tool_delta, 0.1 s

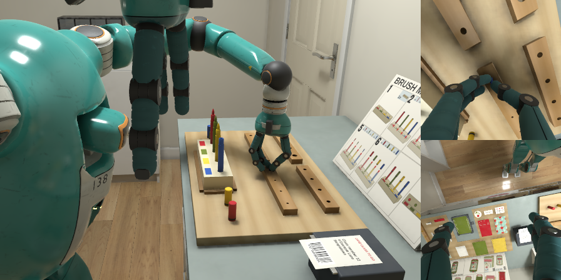R -44 120 336, 0 100 0, 4 0 100, 126, tips 0 -75 146, 12 74 147, -12 74 147. L 161 438 918, 0 100 0, 91 0 -42, 4, tips 0 8 144, 12 -8 145, -12 -18 147. Base. Camera 493, 1 37 93, 100 -1 0

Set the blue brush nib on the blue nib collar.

R500500500 L500500500500500500497t500498499i500504498m500500500 B500500500
